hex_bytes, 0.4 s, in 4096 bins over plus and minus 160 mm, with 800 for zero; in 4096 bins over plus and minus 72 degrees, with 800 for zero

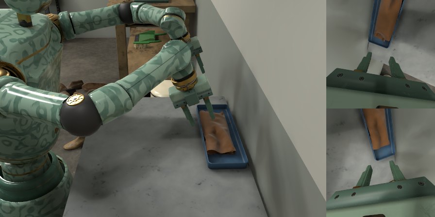R 114 535 783, 39 92 0, 92 -39 4, 50. L 116 532 1071, 40 92 0, -92 40 -4, 50. Base. Camera 704, 0 54 84, 100 0 0

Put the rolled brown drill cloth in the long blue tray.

done
